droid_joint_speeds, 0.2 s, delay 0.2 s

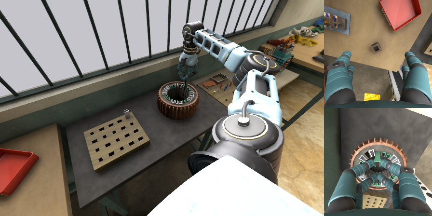R joints 66 84 -57 70 -95 97 -13, 416 -609 186, 1 0 -100, -100 2 -1, 9, tips 18 -14 131, 19 12 130, -19 4 130, -19 -7 130. L joints 119 52 -108 86 -73 97 -57, 511 294 287, 0 0 -100, 0 -100 0, 112, tips 19 66 131, 19 -66 131, -19 -66 131, -19 66 131. Torso joints 651. Base. Head -49 46. Camera 106 -62 592, 45 -52 -72, -75 -66 0

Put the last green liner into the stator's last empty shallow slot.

[-0.02, -0.02, -0.01, -0.03, 0.00, -0.03, -0.01, 1.00, 0.000, 0.000, 0.000, 0.000, 0.000, 0.000, 0.000, 0.000, 0.000, 0.000, 0.000, 0.000, 0.00, 0.00, 0.00, 0.00, 0.00, 0.00, 0.00, 0.00, 0.000, 0.000, 0.000, 0.000, 0.000, 0.000, 0.000, 0.000, 0.000, 0.000, 0.000, 0.000, 0.000, 0.000, 0.000, 0.00, 0.00, 0.00]
